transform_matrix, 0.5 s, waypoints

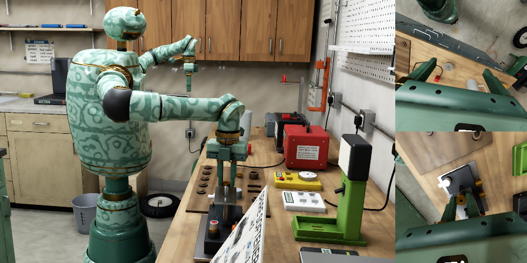R 404 -499 145, 0 -1 -100, 95 -30 1, 23. L 308 341 310, 0 0 -100, 0 100 0, 110. Base. Camera 276 -1489 542, 4 97 -24, 100 -4 1
right matrix: 0.301 0.954 0.004 0.404 0.954 -0.301 -0.010 -0.499 -0.008 0.006 -1.000 0.145; gripper: 0.023
left matrix: -1.000 -0.001 -0.001 0.308 -0.001 1.000 0.000 0.341 0.001 0.000 -1.000 0.310; gripper: 0.110
base: 0.000 0.000 0.000

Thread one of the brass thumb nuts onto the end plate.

right matrix: 0.342 0.940 0.004 0.405 0.940 -0.342 -0.006 -0.499 -0.004 0.005 -1.000 0.144; gripper: 0.033
left matrix: -1.000 -0.001 -0.001 0.309 -0.001 1.000 0.001 0.341 0.001 0.001 -1.000 0.310
